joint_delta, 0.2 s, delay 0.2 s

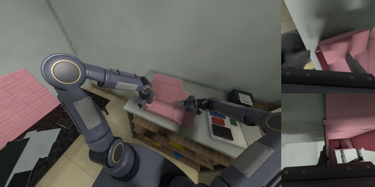R joints 9 50 10 86 45 59 56, 532 -22 50, -3 91 -42, -100 -3 0, 2. L joints 10 16 27 118 -36 46 108, 410 159 71, 19 -7 -98, 92 -34 20, 97. Torso joints 387. Base. Camera 43 34 619, 60 29 -75, 43 -90 0

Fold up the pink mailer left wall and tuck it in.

R502499499497497504497498 L498506496493498509506499 B500500500
